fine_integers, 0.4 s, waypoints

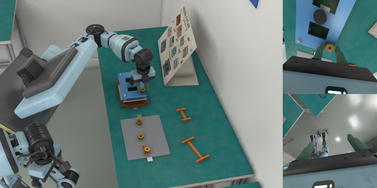R 328 -281 347, 0 0 -100, 0 -100 0, 110. L 410 474 87, 0 0 -100, 82 58 0, 36. Base. Camera 785 -789 1337, -21 68 -70, 96 29 0
32827,-28084,34694,-31416,-4,-8,11000,40968,47446,8749,-14448,-27859,15,3603,0,0,0

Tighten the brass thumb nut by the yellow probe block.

32832,-28079,34695,-31413,-7,-11,11000,40970,47445,8764,-14460,-27852,14,0,-1,6,0
